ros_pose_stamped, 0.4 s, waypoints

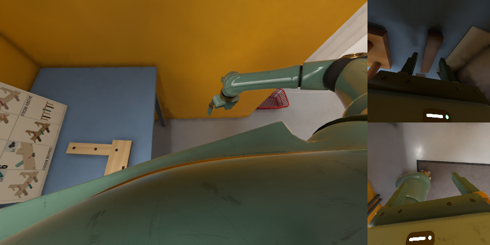R 377 -289 -8, -2 1 -100, 1 -100 -1, 110. L 169 673 45, 5 -32 -95, 98 -15 10, 54. Base. Camera 110 4 628, 37 -13 -92, -30 -95 2
right_pose: {position: {x: 0.3772, y: -0.2888, z: -0.0082}, orientation: {x: -1.000, y: -0.005, z: 0.008, w: 0.003}}
right_gripper: {position: 0.1100}
left_pose: {position: {x: 0.1691, y: 0.6732, z: 0.0448}, orientation: {x: 0.755, y: 0.635, z: -0.085, w: 0.140}}
left_gripper: {position: 0.0542}
base: {forward: 0.0000, left: 0.0000, turn_left: 0.000}

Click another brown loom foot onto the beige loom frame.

right_pose: {position: {x: 0.3774, y: -0.2887, z: -0.0082}, orientation: {x: -1.000, y: -0.005, z: 0.007, w: 0.003}}
left_pose: {position: {x: 0.1710, y: 0.6643, z: 0.0205}, orientation: {x: 0.755, y: 0.636, z: -0.084, w: 0.134}}
